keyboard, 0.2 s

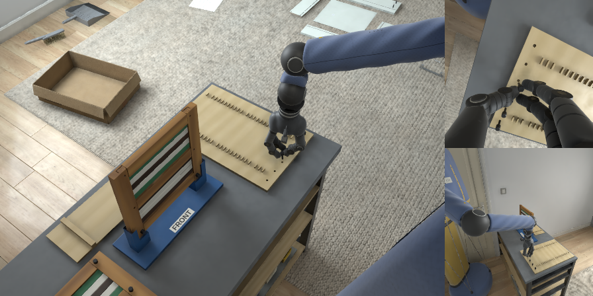R 169 1126 939, 0 100 4, -96 -2 29, 0, tips 0 -10 176, 15 15 179, -15 5 176. Base. Camera 1189, -2 76 65, 100 2 0

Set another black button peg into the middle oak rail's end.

> a7 r19 s5 e2 j3
